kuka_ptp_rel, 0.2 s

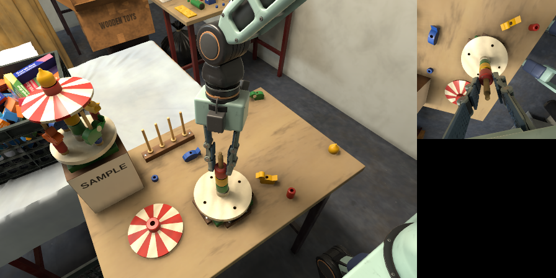R joints 0 21 17 116 4 48 -117, 408 148 169, -11 13 -98, -76 -65 0, 30. Torso joints 356. Base. Camera 105 330 656, 59 -31 -75, -53 -85 -7

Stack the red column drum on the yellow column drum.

PTP_REL {A1 -0.07, A2 0.60, A3 -0.04, A4 -0.12, A5 -0.13, A6 -0.28, A7 0.04}
GRIP(44.2)
